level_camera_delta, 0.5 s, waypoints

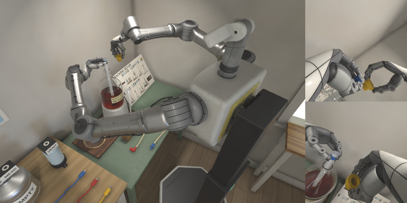R -214 578 1040, 0 100 0, -84 0 55, 34, tips 14 24 134, 25 74 135, 6 74 136, -11 68 132. L -296 588 980, 90 -1 44, 44 -2 -90, 15, tips 16 -37 134, 25 -68 136, 7 -67 136, -12 -66 131. Base. Camera 1107, 0 69 73, 100 0 0

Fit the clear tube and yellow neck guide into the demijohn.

R501500501501501500486t501518496i498488497m500494498r500501500 L499500499506500503486t503483494i499508498m500506498r500503499 B500500500
